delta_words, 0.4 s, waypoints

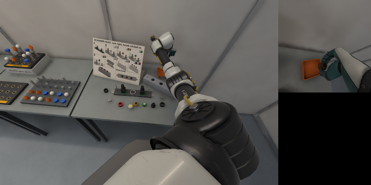R 205 544 736, 0 100 -1, 57 1 82, 25, tips 15 27 124, 24 67 126, 6 67 125, -10 43 56, -22 42 51. Base. Head -41 53. Camera 1539, 0 80 60, 100 0 0

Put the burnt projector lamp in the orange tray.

R right 17 down 7 away 14 cw 1 close 15t502516495i499490497m500494498r500500500l500500500 B500500500
